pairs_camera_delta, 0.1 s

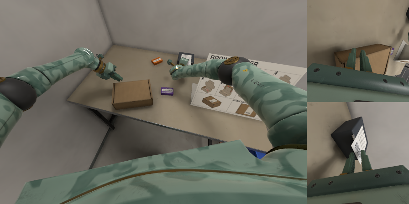R 231 -279 742, 45 -53 72, 16 -75 -64, 18. L -215 -147 651, 51 28 81, 86 -17 -48, 12. Base. Camera 1350, 0 -52 -85

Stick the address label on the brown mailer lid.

R: position x=+0 y=-1 z=+0 grip=-18 | L: position x=+0 y=+0 z=+0
